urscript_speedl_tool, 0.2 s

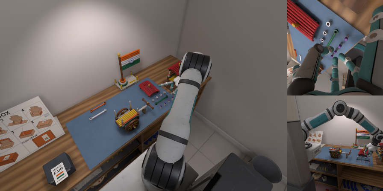R 219 769 734, -40 92 2, 26 14 -96, 21, tips 0 -19 146, 113 -36 129, 11 15 146, -11 15 146, -113 -37 129. Base. Camera 888, 0 74 67, 100 0 0

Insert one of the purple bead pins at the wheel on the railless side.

speedl(in_tool([0.122, 0.002, 0.058, 0.03, -0.09, 0.08]), a=5)
rq_move(220)
set_thumb([0.000, 0.000, 0.000])
set_index([0.000, 0.000, 0.000])
set_middle([0.000, 0.000, 0.000])
set_ring([0.000, 0.000, 0.000])
set_little([0.000, 0.000, 0.000])
set_base([0.000, 0.000, 0.00])
